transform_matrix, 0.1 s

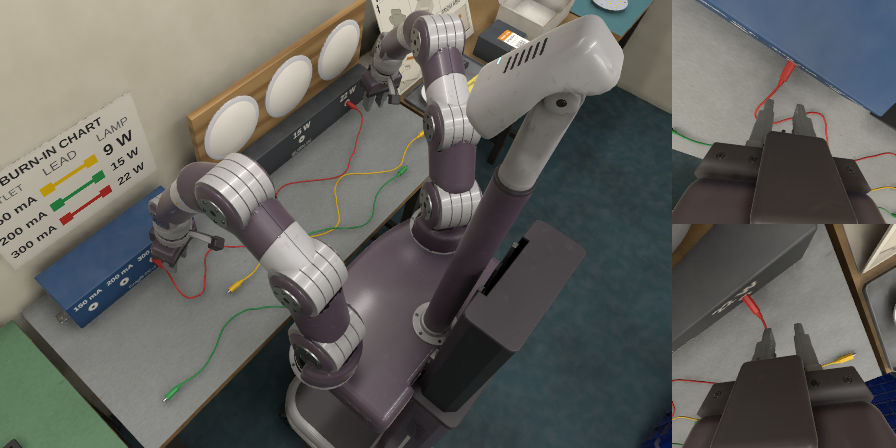R 449 -459 79, 17 -6 -98, -37 -93 0, 30. L 456 226 87, 17 6 -98, 35 -94 1, 30. Base. Camera -132 469 1118, 32 -45 -84, -76 -65 6
right matrix: 0.912 -0.373 0.167 0.449 -0.368 -0.928 -0.064 -0.459 0.179 -0.003 -0.984 0.079; gripper: 0.030
left matrix: 0.922 0.346 0.172 0.456 0.341 -0.938 0.057 0.226 0.181 0.006 -0.984 0.087; gripper: 0.030
base: 0.000 0.000 0.000

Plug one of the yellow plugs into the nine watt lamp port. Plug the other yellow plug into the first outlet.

right matrix: 0.780 -0.611 0.134 0.422 -0.602 -0.792 -0.103 -0.469 0.169 0.000 -0.986 0.077
left matrix: 0.808 0.570 0.147 0.433 0.561 -0.822 0.099 0.212 0.177 0.003 -0.984 0.089
